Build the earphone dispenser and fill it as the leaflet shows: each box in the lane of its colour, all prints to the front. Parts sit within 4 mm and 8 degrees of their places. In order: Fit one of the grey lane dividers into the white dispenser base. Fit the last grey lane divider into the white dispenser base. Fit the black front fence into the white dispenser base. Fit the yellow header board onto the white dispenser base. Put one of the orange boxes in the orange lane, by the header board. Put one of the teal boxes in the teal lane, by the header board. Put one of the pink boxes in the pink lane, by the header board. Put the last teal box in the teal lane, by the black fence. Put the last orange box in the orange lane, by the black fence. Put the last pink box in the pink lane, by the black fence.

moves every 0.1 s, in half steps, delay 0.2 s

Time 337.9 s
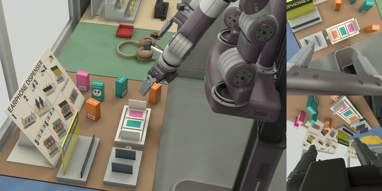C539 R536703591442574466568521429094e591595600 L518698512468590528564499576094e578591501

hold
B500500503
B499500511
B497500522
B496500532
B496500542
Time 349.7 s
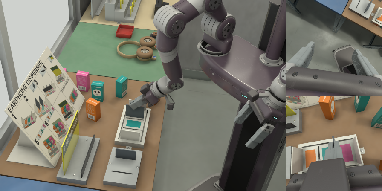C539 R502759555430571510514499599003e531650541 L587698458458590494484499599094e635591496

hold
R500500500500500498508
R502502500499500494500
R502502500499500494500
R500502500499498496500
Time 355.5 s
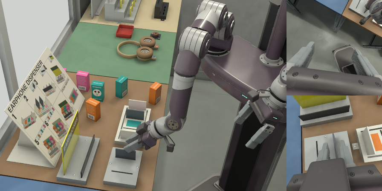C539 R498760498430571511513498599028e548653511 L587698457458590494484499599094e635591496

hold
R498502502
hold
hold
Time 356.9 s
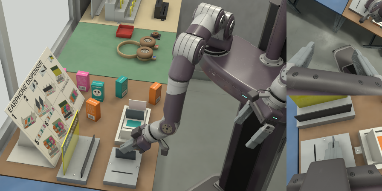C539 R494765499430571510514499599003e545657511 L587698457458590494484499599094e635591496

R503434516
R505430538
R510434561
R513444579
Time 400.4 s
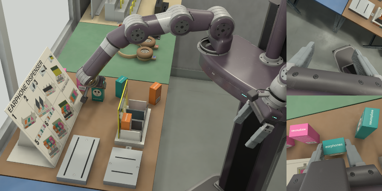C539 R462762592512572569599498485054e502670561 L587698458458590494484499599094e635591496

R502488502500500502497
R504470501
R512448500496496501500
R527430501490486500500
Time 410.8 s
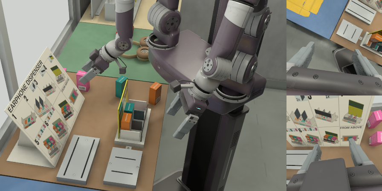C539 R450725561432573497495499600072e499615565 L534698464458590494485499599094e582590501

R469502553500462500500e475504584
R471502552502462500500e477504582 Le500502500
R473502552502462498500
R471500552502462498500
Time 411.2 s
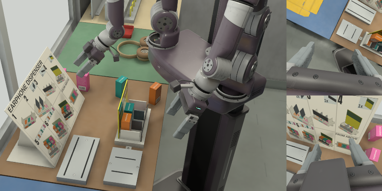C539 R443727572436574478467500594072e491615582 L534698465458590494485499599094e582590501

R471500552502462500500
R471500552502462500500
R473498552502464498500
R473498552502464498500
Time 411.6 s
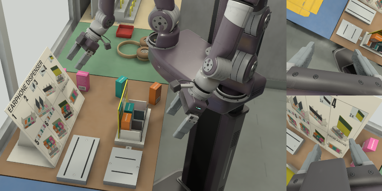C539 R437727583445574461442500581072e485616598 L534698465458590494485499599094e582590501

R473500552502462500500
R475504552502462500500
R475508552502462498500
R475514552502462498500
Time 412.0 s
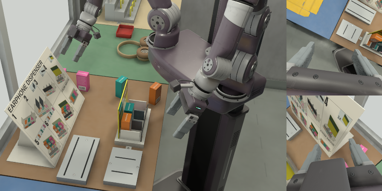C539 R430727595459575448421500562072e479619610 L534698465458590494485499599094e582590501

R476522553504462499500
R476530553504464499500
R474534554502464500500
R474538554502464502500
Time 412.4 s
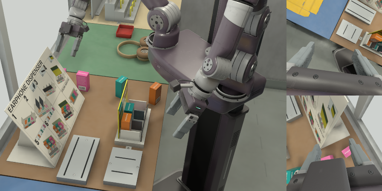C539 R424732607477576440407501537072e473629619 L534698465458590494485499599094e582590501

R476542553502464502500
R477544549502464502500
R477546541502468500500
R487542515502480500500
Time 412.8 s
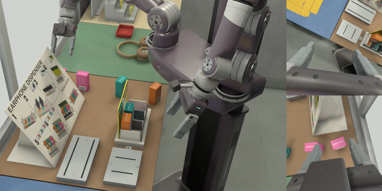C539 R418741619494577436400501510072e466648626 L534698465458590494485499599094e582590501

R496536491502492502500
R500518488
hold
hold
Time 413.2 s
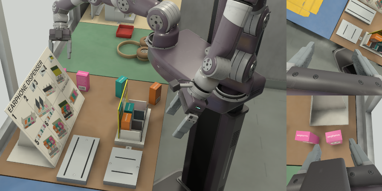C539 R415750622503578437400501497072e463666627 L534698465458590494485500599094e582590501

hold
R501514486
R503530473498500502500
R504540467
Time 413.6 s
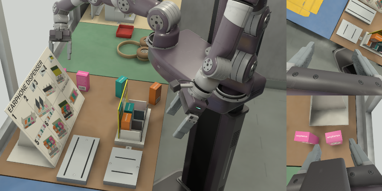C539 R415750622502578437400501497072e463667627 L534698465458590494485500599094e582590501

R504542467
R503538473
R502530479
R502514489
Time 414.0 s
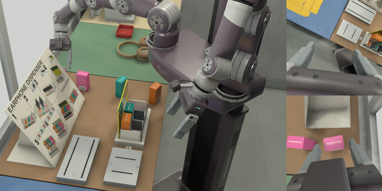C539 R416759615502577437400500497072e461670624 L534698465458590494485500599094e582590501

hold
R502498500
hold
R502498500500500500497
hold
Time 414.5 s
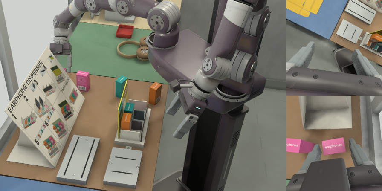C539 R416762613502577437400500497072e461673623 L534698465458590494485500599094e582590501

R502498500500500500497
hold
R504496497500500500497
hold
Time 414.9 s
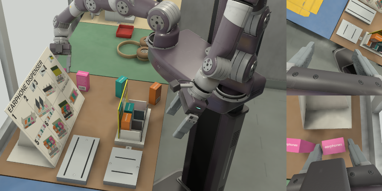C539 R416762613502577437400500497066e461673623 L534698465458590494485500599094e582590501

R502498500500500500497
hold
R502498500500500500497
hold
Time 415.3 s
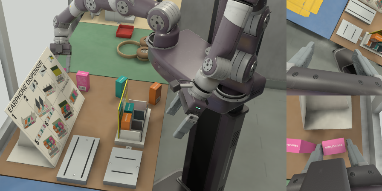C539 R416762613502577437400500497060e461673623 L534698465458590494485500599094e582590501

R502498500500500500497
hold
R502498500500500502497
hold
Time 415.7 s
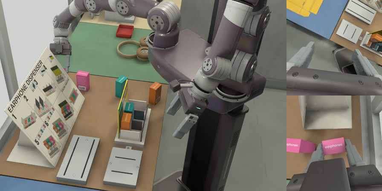C539 R416762613502577437400500497054e461673623 L534698465458590494485500599094e582590501

R502496498500500500497
hold
R502494500
R504482499
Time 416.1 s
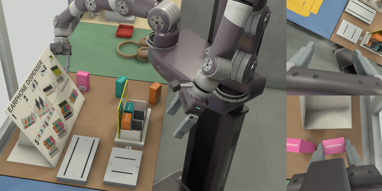C539 R416762613502577437400500497051e461673623 L534698465458590494485500599094e582590501

R504464499
R502440500
R502420500
R504408497
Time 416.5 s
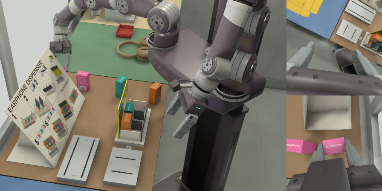C539 R416759613502577437400500497051e461669623 L534698465458590494485500599094e582590501

R504402497
R502404500
R502412500
R502434500
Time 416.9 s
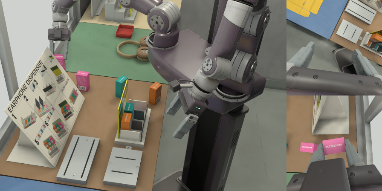C539 R416741613501578437400500497051e462652622 L534698465458590494485500599094e582590501

R502456500
R502476500
R504490497498500500500
hold
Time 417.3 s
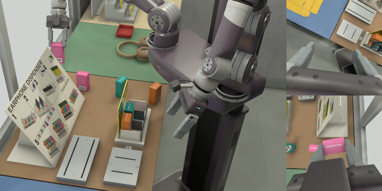C539 R416726613502578437400500497051e464642621 L534698465458590494485500599094e582590501

R502498500
hold
B493501500
B480504500
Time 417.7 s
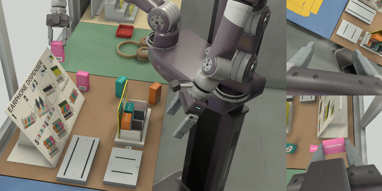C539 R416725613502577436400500497051e465642621 L534698465458590494485500599094e582590501

B466507500
B455509500
B446510500
B441511500
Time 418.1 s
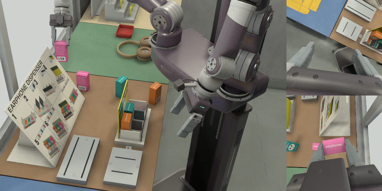C539 R422726616502577436400500497051e472642625 L540699468458591495485499599094e589590505

B441511499
B444511499
B450510500
B458508500
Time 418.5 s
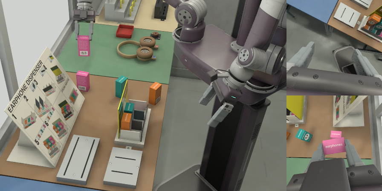C539 R446725628501577436400500497051e495642636 L564698480457590494486500599094e612590516

B471505500
B484503500
B493498500
B489489500
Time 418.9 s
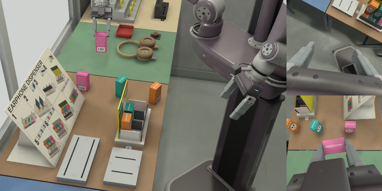C539 R464725637501577436400499497051e511642644 L582698488457590494486500599094e628590524

B479477500
B469468500
B464464500
B464465500
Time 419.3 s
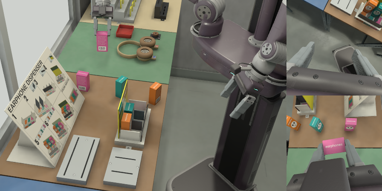C539 R463725641502578437400500497051e513642651 L581699492458591495486499599094e630590531

B470470500
B480480500
B492492500
hold
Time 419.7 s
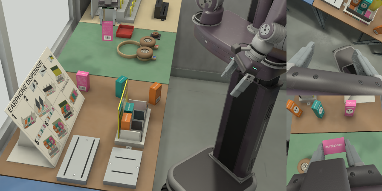C539 R468725666501576436400499498051e516642672 L586697518457590493486500599094e633590552

hold
hold
hold
hold
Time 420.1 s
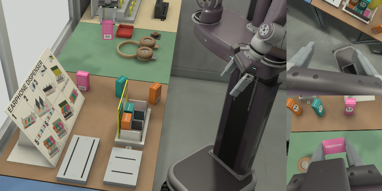C539 R468725666501577437400500497051e517641674 L586699517458590495485499599094e633590554

hold
hold
hold
hold
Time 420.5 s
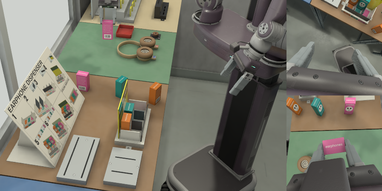C539 R468725667501577436400500497051e517642675 L586698519458590494486500599094e633590555

R514498487500506500500
R525500473500516500500
R540500452500526500500
R553500437500532500500
